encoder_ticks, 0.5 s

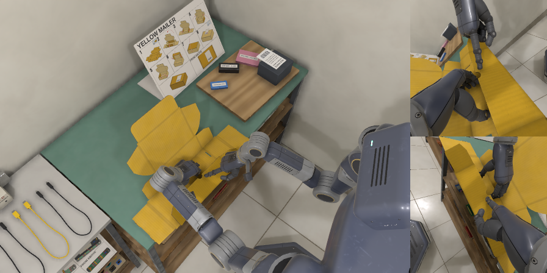R joints 12 14 -29 100 11 -89 -9, 429 -98 819, -21 -11 -97, 85 47 -24, 0, tips 39 83 86, 32 148 90, 5 40 64, -10 38 59, -21 38 54. L joints -10 43 2 49 35 -83 -87, 559 18 797, 9 -1 -100, 3 100 -1, 70, tips 14 -4 124, 20 -89 125, 4 -89 125, -13 -90 122, -27 -91 108. Torso joints 590. Base. Camera 148 424 2039, 33 -41 -85, -78 -63 0
2186,2203,1719,3191,2177,1031,1940,0,39,83,86,32,148,90,5,40,64,-10,38,59,-21,38,54,1933,2532,2075,2603,2448,1102,1060,70,14,-4,124,20,-89,125,4,-89,125,-13,-90,122,-27,-91,108,590,0,0,2048

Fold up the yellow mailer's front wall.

2173,2229,1713,3153,2176,999,1958,0,39,83,86,15,147,91,5,40,64,-10,38,59,-21,38,55,1933,2531,2074,2579,2445,1113,1049,68,15,-6,125,21,-88,125,4,-89,125,-13,-91,122,-27,-92,109,588,0,0,2048
